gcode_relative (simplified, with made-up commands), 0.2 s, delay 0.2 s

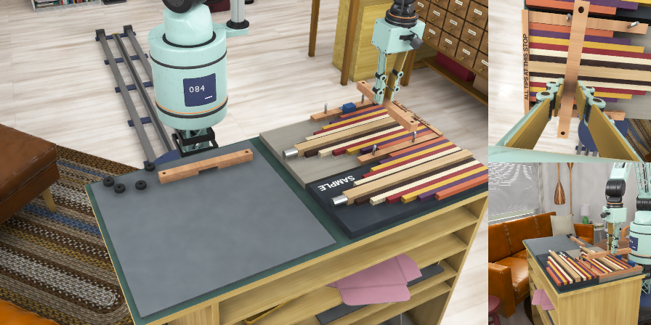R 615 457 131, 0 -3 -100, 3 -100 3, 25. Camera 1735 -456 927, -74 29 -61, 37 93 0

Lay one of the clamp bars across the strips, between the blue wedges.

G91 G1 X0.1 Y0.2 Z-0.8 A0.0 B0.0 C0.0 S16.0
